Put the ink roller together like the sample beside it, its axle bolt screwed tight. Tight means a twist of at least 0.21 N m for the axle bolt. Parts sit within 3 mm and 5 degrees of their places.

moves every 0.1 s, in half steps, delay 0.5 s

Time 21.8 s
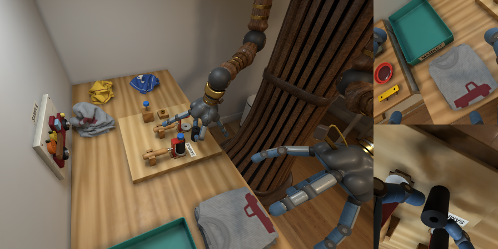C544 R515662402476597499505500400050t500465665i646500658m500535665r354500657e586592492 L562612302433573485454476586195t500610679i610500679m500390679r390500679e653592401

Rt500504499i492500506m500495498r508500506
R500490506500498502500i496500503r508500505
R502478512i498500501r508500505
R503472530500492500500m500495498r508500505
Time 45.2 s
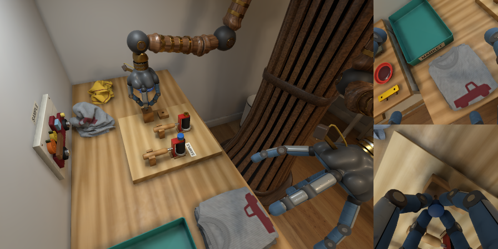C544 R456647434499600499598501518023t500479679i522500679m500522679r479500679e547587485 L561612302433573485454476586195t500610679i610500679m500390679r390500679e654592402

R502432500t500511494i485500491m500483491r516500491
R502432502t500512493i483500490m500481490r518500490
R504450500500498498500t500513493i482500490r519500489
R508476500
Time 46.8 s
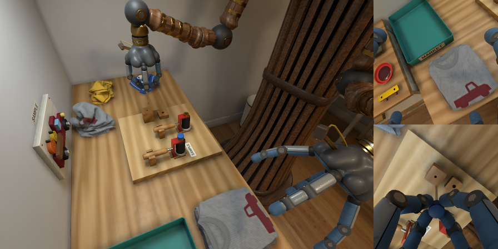C544 R458621432499600500597501524022t500481678i521500678m500522679r480500679e543586485 L561612302433573485454476586195t500610679i610500679m500390679r390500679e654592402

R526492493500488500500m500480489e487494528
R530490491500488498500e483492527
R547486486500478498500e479488539
R567484480500468498500e478486547
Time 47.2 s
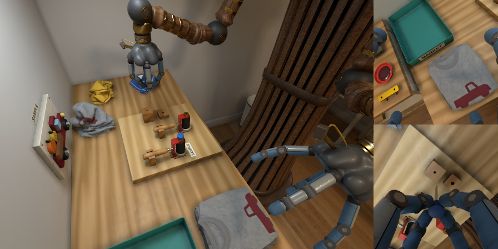C544 R462619432499600500596501529021t500481678i521500678m500522679r480500679e538585494 L561612302433573485454476586195t500610679i610500679m500390679r390500679e654592402

R577482479500466498500e478484545
R581482479498464498500e475484539
R581482477498464498500e467480535
R579482477500464498500e453470532
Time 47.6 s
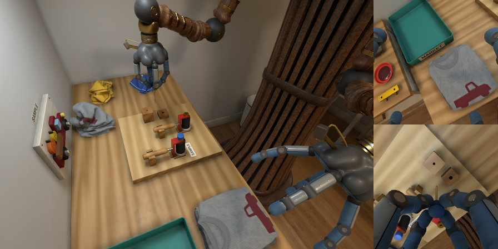C544 R469618430499600500592501538021t500481678i521500678m500522678r480500679e536583501 L561612302433573485454476586195t500610679i610500679m500390679r390500679e654592402

R573482479500466498500e441462528
R565484480500470498500e435458520
R551486484500476498500e442460512
R536490487498482498500e452464506
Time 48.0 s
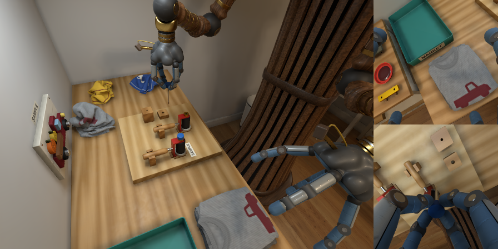C544 R486614425499600499579501562021t500481678i521500678m500522678r480500679e532581511 L561612302433573485454476586195t500610679i610500679m500390679r390500679e654592402

R520494493e470478503
R506496498500498498500e488494498
hold
hold
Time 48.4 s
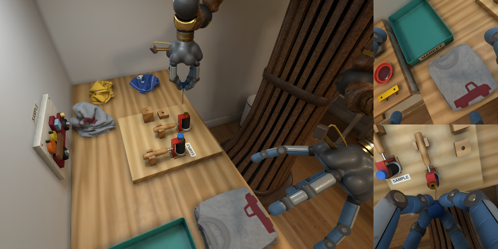C544 R501611420499600500561501579021t500481678i521500678m500522678r480500679e520573518 L561612302433573485454476586195t500610679i610500679m500390679r390500679e653592402

hold
hold
hold
R502496500
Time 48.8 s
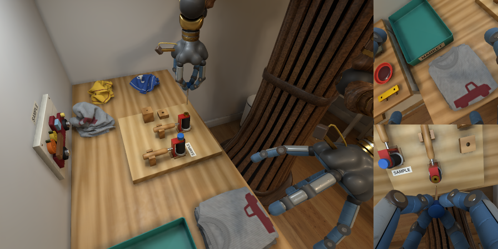C544 R504611419499600500557500582021t500481678i521500678m500522678r480500679e514568519 L561612302433573485454476586195t500610679i610500679m500390679r390500679e653592402

hold
R502498500
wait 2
R500518500e488488508
R500536498e475476515
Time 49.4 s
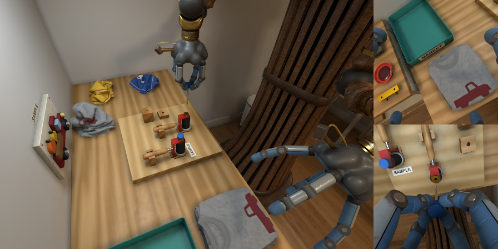C544 R504610419500600500557500582021t500481678i521500678m500522678r480500679e514568519 L561612302433573485454476586195t500610679i610500679m500390679r390500679e653592402

R500542500e469472515
R500540500e470472513
R500532500e476478509
R502528502e482482507
R504526502e482480505
R502530500e490488504
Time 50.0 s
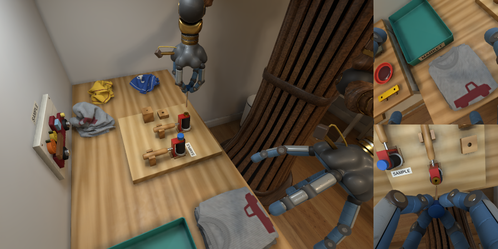C544 R504614418500600500557500582021t500481678i521500678m500522678r480500679e511566520 L561612302433573485454476586195t500610679i610500679m500390679r390500679e654592402

R500546500e504504502
R504560500e514514501
R502562500498500500500e514514499
R502556500e512512498
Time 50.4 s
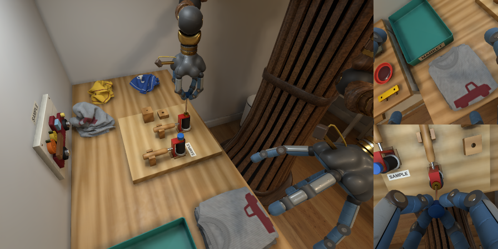C544 R503623418500600500557500582021t500481678i521500678m500522678r480500679e505560522 L561612302433573485454476586195t500610679i610500679m500390679r390500679e654592402

R502542502e510510496
R502526502e508508496
R502518502
R502514500
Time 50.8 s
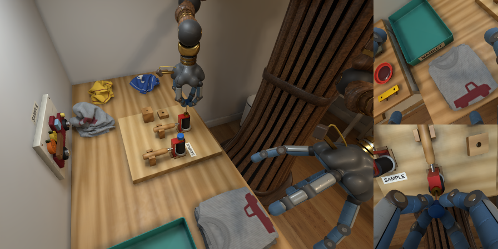C544 R504633418500600500557500582021t500481678i521500678m500522678r480500678e506560522 L561612302433573485454476586195t500610679i610500679m500390679r390500679e654592402

R502506500500500500500
hold
hold
R502500502500520500500
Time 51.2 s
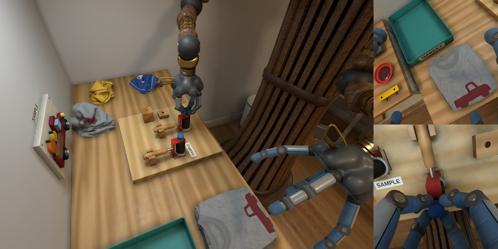C544 R503643418500600500557500582021t500481678i521500678m500522678r480500678e508562522 L561612302433573485454476586195t500610679i610500679m500390679r390500679e654592402

R502500504500542500500
R502500502500568502500i482499490m499479489r520500489e560546498
R504500502500592502500
R504500500500602500500e591560483
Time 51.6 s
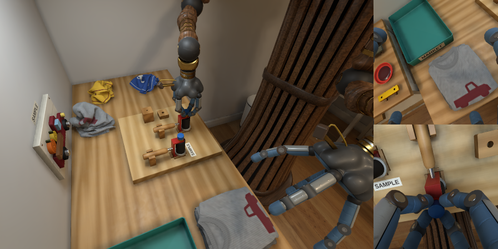C544 R504645418500600500557500582021t500481678i521501678m500522678r480500678e508563522 L561612302433573485454476586195t500610679i610500679m500390679r390500679e653592402

R504500500500604500500
R502500500502604500500e593554467
R502500500502604500500
R504500500500604500500e592542457
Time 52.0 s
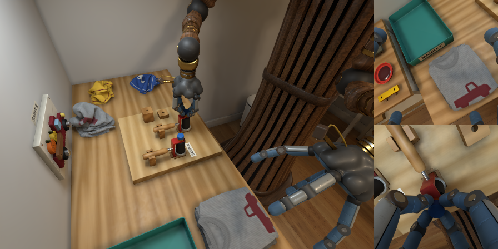C544 R504645419500600499584501554021t500481678i521500678m500522678r480500678e516568522 L561612302433573485454476586195t500610679i610500679m500390679r390500679e654592402

R504502500500602500500
R502502500502602500500e580528451
R502502500502604500500
R502502500500604500500e555516460
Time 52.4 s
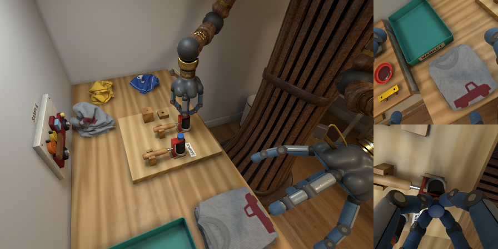C544 R504645419500600499597500477021t500481679i521500678m500521678r480500678e536581518 L561612302433573485454476586195t500610679i610500679m500390679r390500679e653592402

R502502500500602500500
R502502500500600500500
R502502500500598500500e527504475
R500502502500592500500
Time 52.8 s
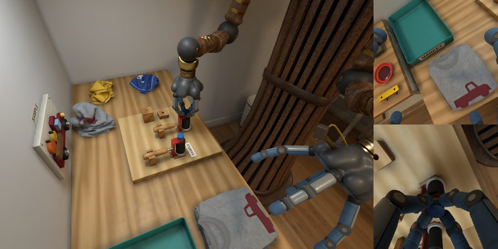C544 R504645419500600499552499414021t500481678i521500678m500522679r480500678e555588509 L562612302433573485454476586195t500610679i610500679m500390679r390500679e653592402

R500502500500586500500e504500492
R500502500500584500500
R500502500498582500500
R500502502498582500500e500502498
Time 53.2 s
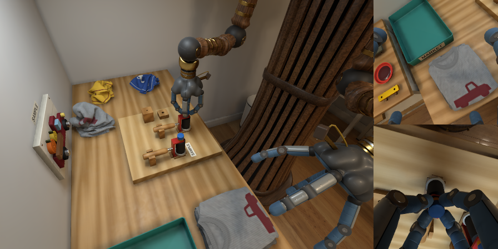C544 R504645419500600499477499403021t500481678i521500678m500521679r480500678e563591503 L562612302433573485454476586195t500610679i610500679m500390679r390500679e653592401

R500502502500584500500
R500502500500584500500e498500500
R500502500498582500500
R500502502498582500500
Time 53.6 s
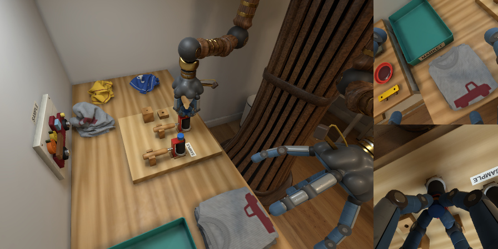C544 R504645419500600500421500438021t500480679i521499678m500521678r480500678e566591501 L562612302433573485454476586195t500610679i610500679m500390679r390500679e653592402

R498502502498582500500e500500500
R500502500500582500500
R500502502500582500500e498500500
R500502502500582502500
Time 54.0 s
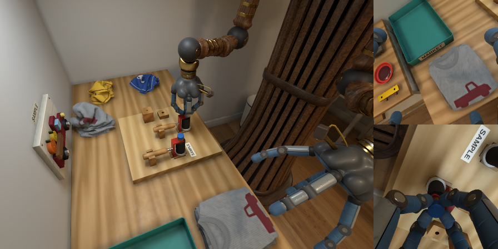C544 R504645418500600500400500497021t500480679i521499678m500521678r480500678e566591501 L562612302433573485454476586195t500610679i610500679m500390679r390500679e653592401

R500502502500582502500
R500502502498584500500e500500500
R500502502498584500500
R500502502500582500500e496500500
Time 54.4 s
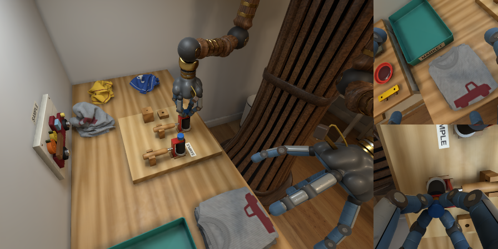C544 R504645418500600500418500557021t500480679i521500678m500521678r480500678e566591500 L562612302433573485454476586195t500610679i610500679m500390679r390500679e653592401

R500502502500584500500
R500502502500590500500
R500502502500582500500
R500502502500546500500
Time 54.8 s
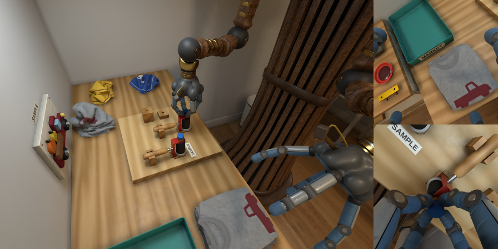C544 R504645419500600500468500595021t500480679i521500678m500521678r480500678e566591501 L562612302433573485454476586195t500610679i610500679m500390679r390500679e653592401

hold
Ri482501490m498480488r519500489
hold
Rt500508496i488501494m499487493r513500493
